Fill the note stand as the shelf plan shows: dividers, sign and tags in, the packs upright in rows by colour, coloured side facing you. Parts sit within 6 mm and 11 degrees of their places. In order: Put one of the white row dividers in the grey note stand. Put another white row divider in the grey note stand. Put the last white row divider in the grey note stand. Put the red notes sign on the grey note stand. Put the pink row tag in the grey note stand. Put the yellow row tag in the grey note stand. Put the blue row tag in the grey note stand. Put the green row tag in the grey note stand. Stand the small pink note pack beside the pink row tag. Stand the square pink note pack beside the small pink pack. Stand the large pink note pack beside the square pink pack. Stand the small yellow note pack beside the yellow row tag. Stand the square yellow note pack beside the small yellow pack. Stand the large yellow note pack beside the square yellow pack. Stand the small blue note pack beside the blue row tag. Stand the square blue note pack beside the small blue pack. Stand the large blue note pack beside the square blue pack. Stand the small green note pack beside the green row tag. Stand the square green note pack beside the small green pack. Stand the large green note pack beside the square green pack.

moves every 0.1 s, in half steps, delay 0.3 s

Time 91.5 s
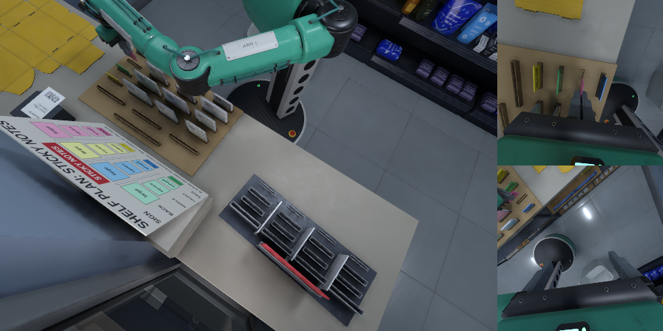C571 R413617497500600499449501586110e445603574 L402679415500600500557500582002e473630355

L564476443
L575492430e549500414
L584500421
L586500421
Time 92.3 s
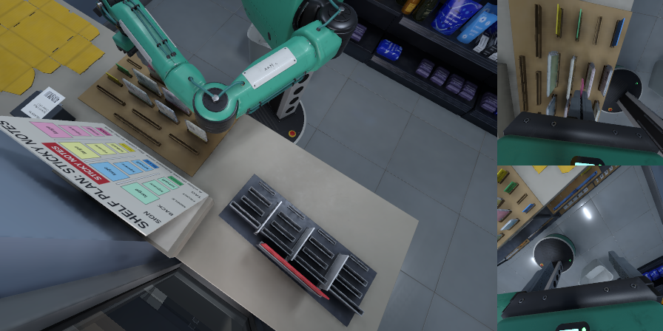C571 R413616497500600499449501586110e444604573 L428665390500600500557500582002e489624324

L586500421500504498500e589502435
L584500421e592496440
L586500421500504498500
L586502421
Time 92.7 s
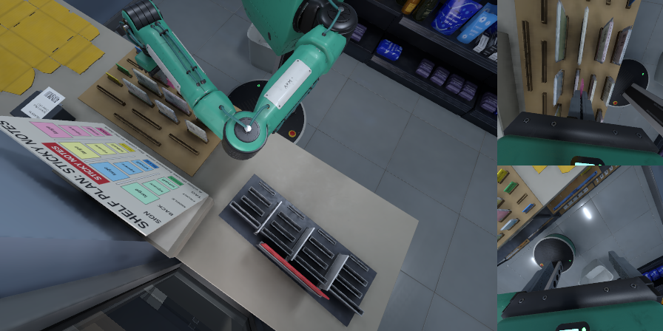C571 R413617497500600499449501586110e444604574 L445665373499600500559501581002e507626307

L584498421500504500500
L586500421500504498500
L586500421500504498500
L584498421500504500500e622490476
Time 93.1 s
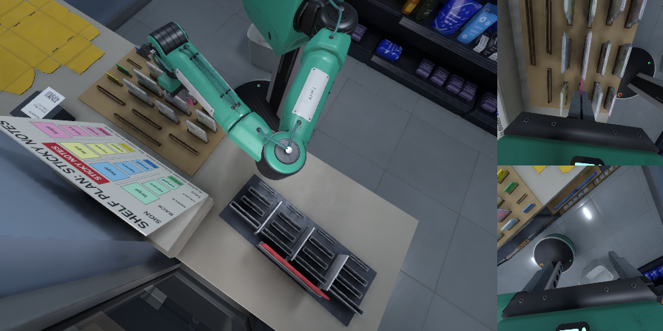C571 R413617497500600499449501586110e445604574 L463665356500600500561500579002e528626295

L584498421
L584500421500502500500
L584506423500502498500
L584510423
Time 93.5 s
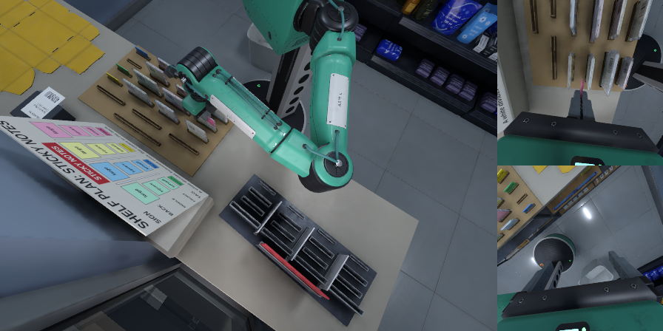C571 R413616497500600499449501586110e445604574 L480665339499600500563500578002e553626288

L582520425
L580528425500502500500
L578534425
L578536425498500500500
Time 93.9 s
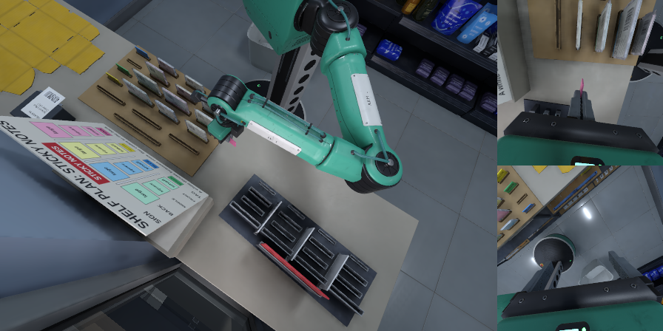C571 R413617497500600499449501586110e445604574 L498667323500600500564500577002e580624288

L578538427
L579538429
L569534436
L558530445
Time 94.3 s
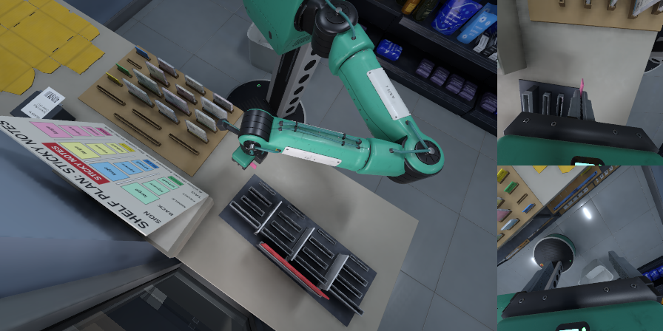C571 R413616497500600499449501586110e445604574 L514675307500600500565500576002e604622294

L539532463
L524530480
L511518491
hold
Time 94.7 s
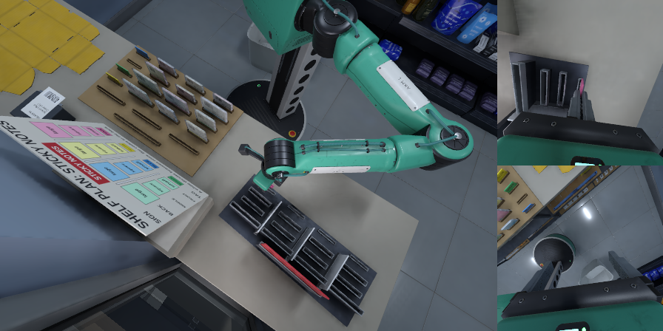C571 R413616496500600499449500586110e445603574 L527682294500600500564500576002e619618301

hold
hold
hold
hold
L500500504
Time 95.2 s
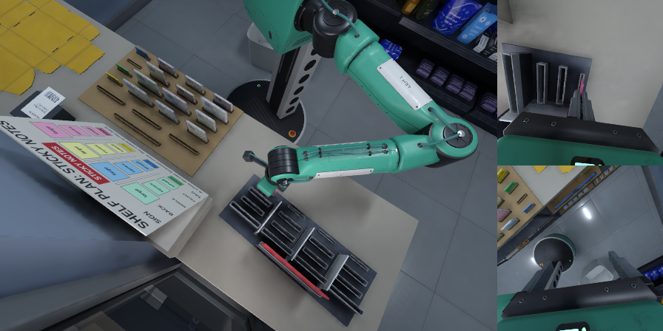C571 R413616496500600499449500586110e445603574 L529686292500600500564500576002e621617302

hold
L500498502
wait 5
L502502502
L502504502
L502508500
L502510500
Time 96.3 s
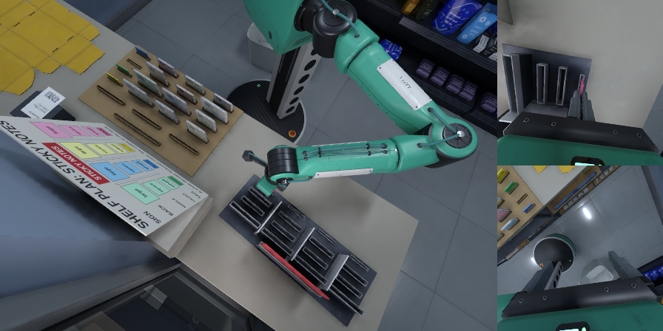C571 R413616496500600499449500586110e445603574 L529686292500600500564500576002e621617302

L500510502
L500510502
L502510500
L502510500
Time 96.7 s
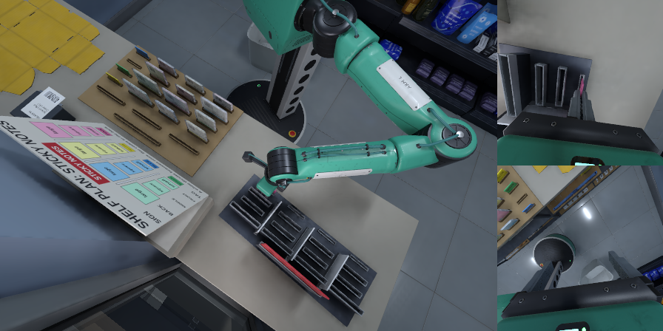C571 R413616496500600499449500586110e445603574 L529688292500600500564500576002e621617302

L502510502
L502510502
L502510502
L500510502
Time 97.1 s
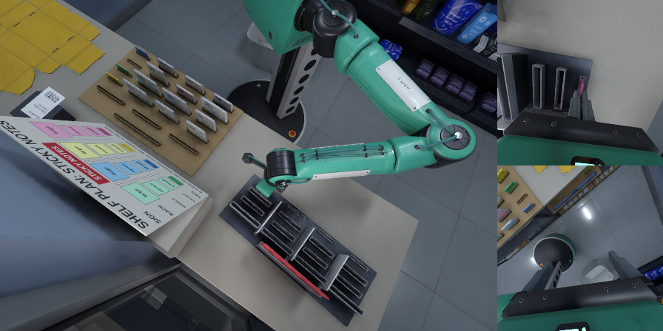C571 R413616496500600499449500586110e445603574 L529690292500600500564500576002e620617302

hold
L502498502
hold
hold
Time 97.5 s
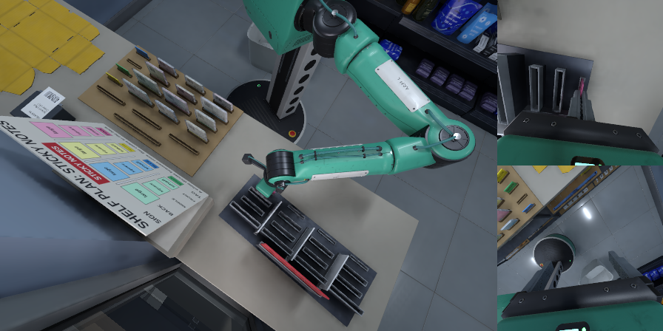C571 R413616497500600499449500586110e445603574 L529692292500600500564500577002e620617302

hold
hold
hold
L500498500500500500514
L500498500500500500509
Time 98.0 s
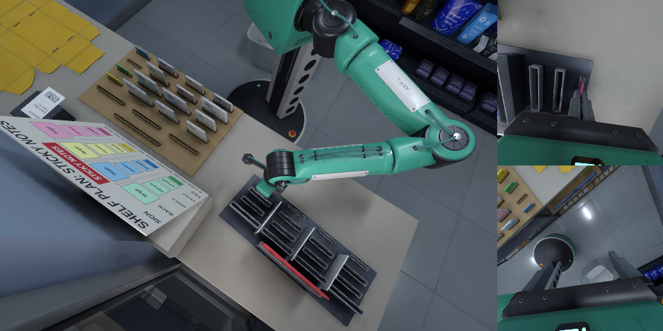C571 R413616496500600499449500586110e445603574 L529692292500600500564500577002e620617302

hold
hold
L502490502
L502476502
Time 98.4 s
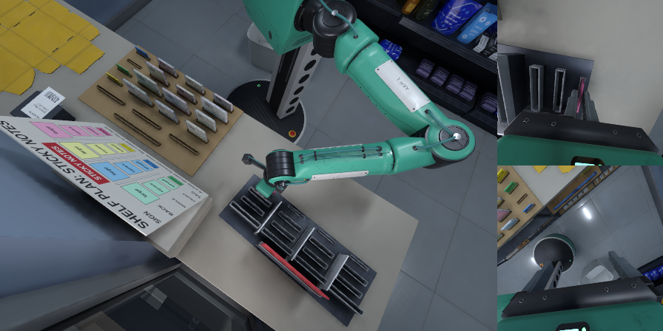C571 R413616496500600499449500586110e445603574 L529692292500600500564500577011e620617302

L493460507
L479450516
L457452534
L432460552
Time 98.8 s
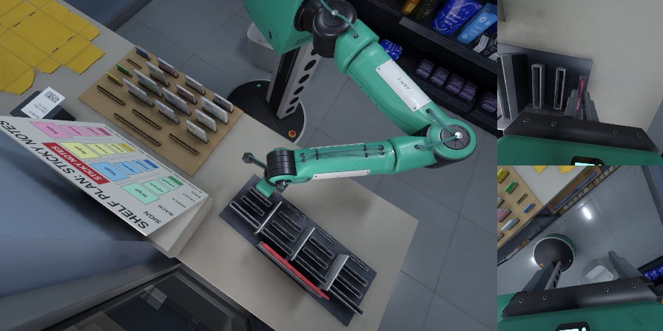C571 R413616496500600499449500586110e445603574 L529689292500600500564500577011e620617302

L415470561500500500508
L409474564
L409474566
L411474565e387526467
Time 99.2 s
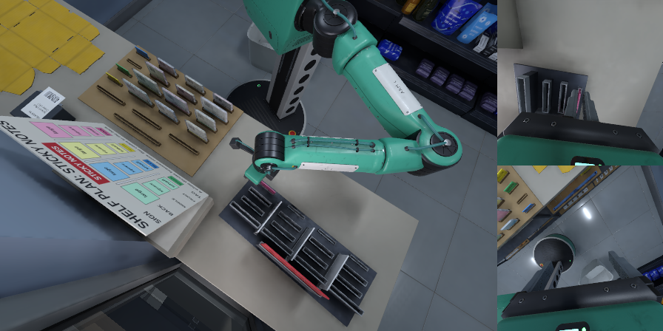C571 R413616497500600499449500586110e445603574 L518680300500600500564500577011e613620298

L413476565502498500500e385518473
L409478568
L409484566500496500500
L409490568
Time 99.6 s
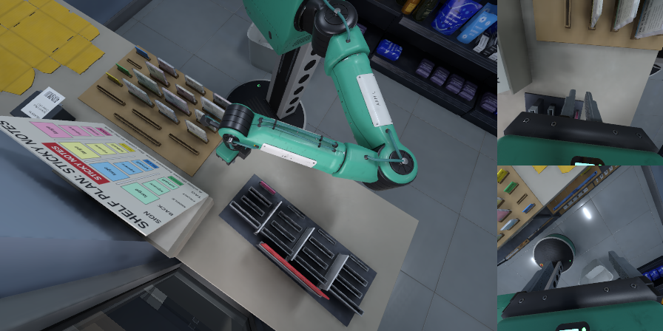C571 R413616496500600499449500586110e445603574 L498675314500600500564500577019e591626290

L409496568500496502500
L409498568500496502500
L411498565500496502500e379506522
L409498566500496500500e382502528
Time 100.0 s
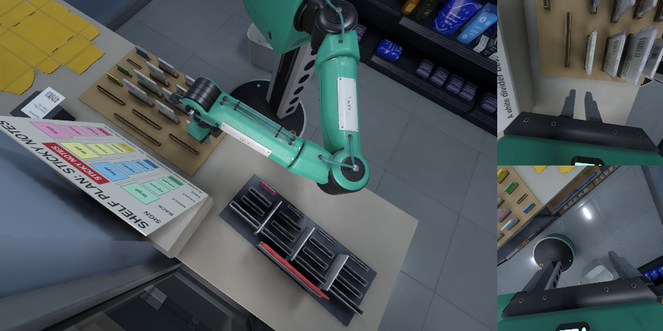C571 R413617497500600499449500586110e445604574 L479672328501600500562500578019e565630287

L409498566500496502500
L409498566500496502500
L409498566500496502500
L411500565500496502500
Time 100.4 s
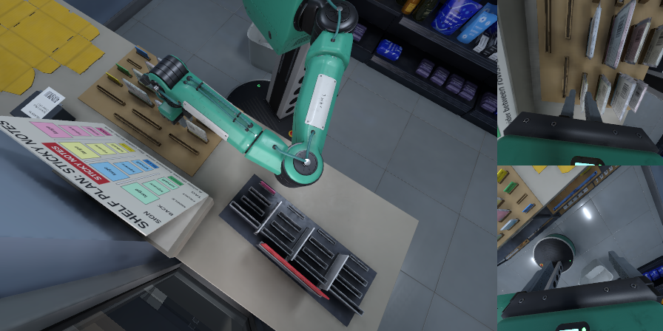C571 R413616497500600499449500586110e445604574 L459672342501600500560500580019e539632292

L411500565500496502500
L411498565e405492564
L409498566500498502500e411490567
L409498566e416492573
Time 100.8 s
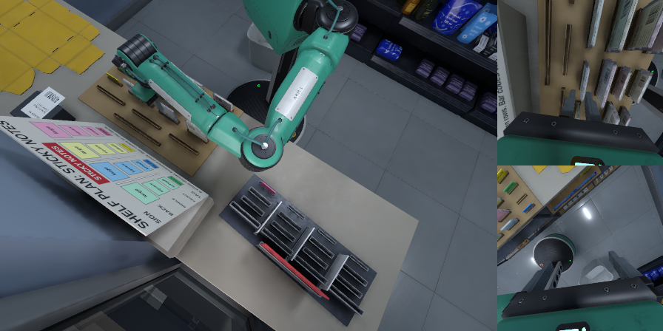C571 R413617497500600499449500586110e445604574 L439672356500600500557500582019e517633301

L409500564e420494579
L411498561e423488584
L409498564e425486592
L409498566e432484598
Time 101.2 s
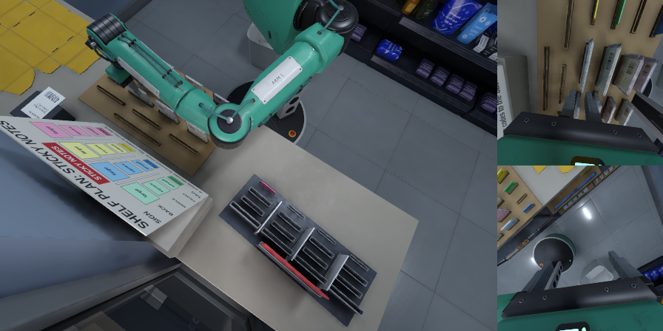C571 R413617497500600499449500586110e445604574 L420672371501600500556500583019e497632316

L411502563
L414504559500500502500
L430506548
L449508534
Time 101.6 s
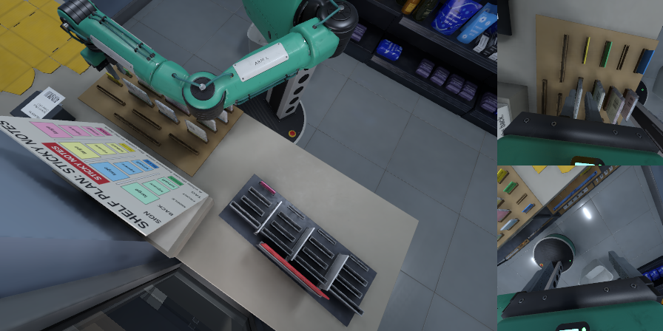C571 R413617497500600499449500586110e445604574 L400672385501600500556500583019e482629335

L471506518
L490504505
L500500498
hold
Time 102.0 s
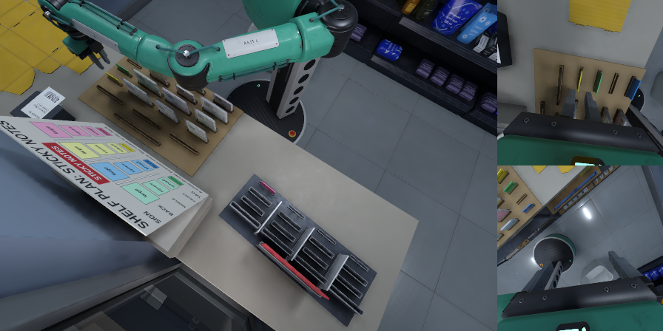C571 R413617497500600499449501586110e445603574 L386674395501600500556500583019e472626356

hold
hold
hold
L504498498
hold
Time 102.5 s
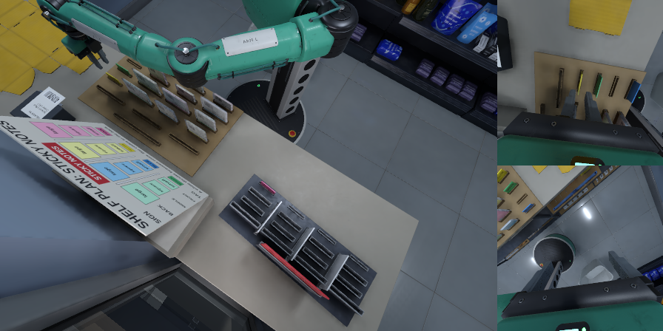C571 R413617497500600499449501586110e445603574 L385674395500600500556500583019e471626358

L504498498
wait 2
L506512500
L506530500
L504548500
L504554500
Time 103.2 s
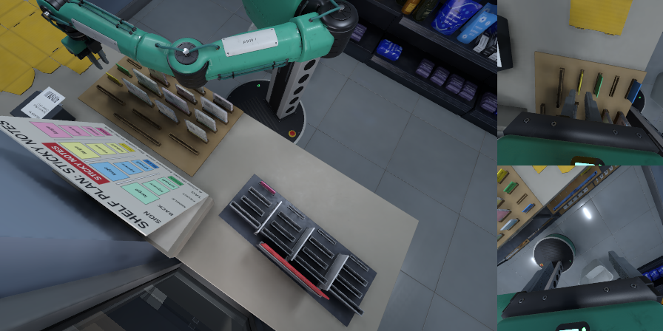C571 R413617497500600499449501586110e445603574 L386674395500600500556500583019e472626358

L504552502
L504542500e501516508
L504532500
L504522498
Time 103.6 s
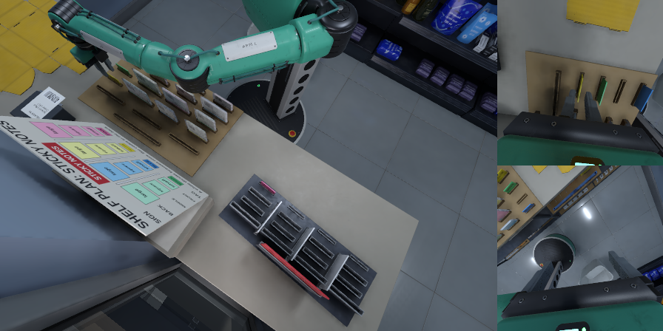C571 R413617497500600499449501586110e445603574 L386685395500600500556500583019e472632358

L502510500
L502502500
hold
L504498500500502500481
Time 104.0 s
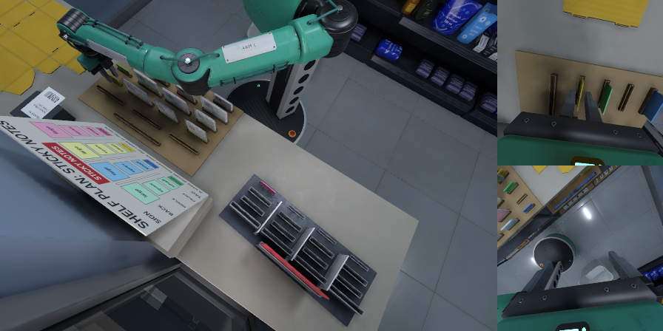C571 R413617497500600499449501586110e445603574 L386691395500600500556500583019e472635358

hold
hold
hold
hold
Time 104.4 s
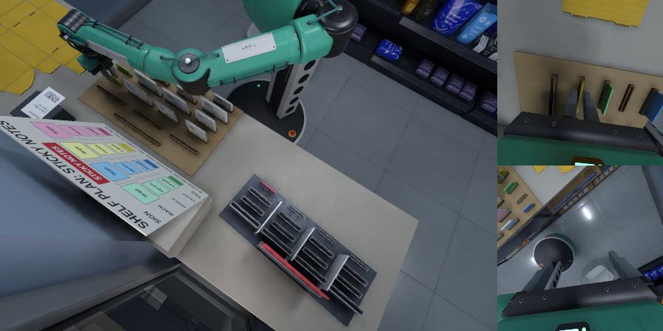C571 R413617497500600499449501586110e445603574 L386692395500600500557500582003e472635359

hold
L502482498
L502464498
L504442500
L504428500
L508416497
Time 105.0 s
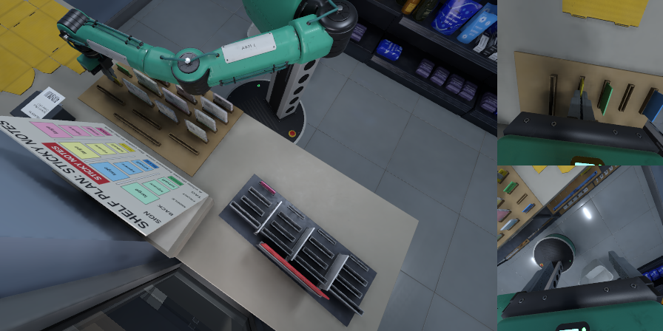C571 R413617497500600499449501586110e445603574 L386691395500600500557500582002e472635359

L513414493
L536428475e514470455
L559450457e532484421
L580472441e546500400
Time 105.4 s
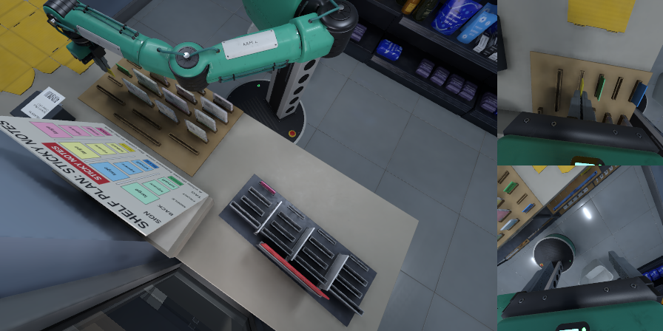C571 R413617497500600499449501586110e445603574 L386677395500600500557500582002e472628357

L589488437
L595496432
L593500434
L595500434
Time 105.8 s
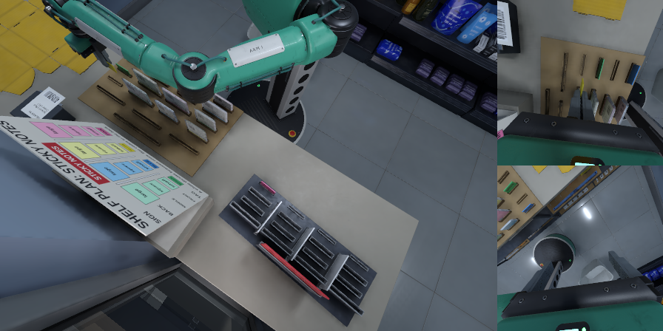C571 R413617497500600499449501586110e445603574 L396665387499600500557501582002e478624342

L595500434
L595500432500502498500e578506423
L595500432e582500427
L595500434500502498500e589480429
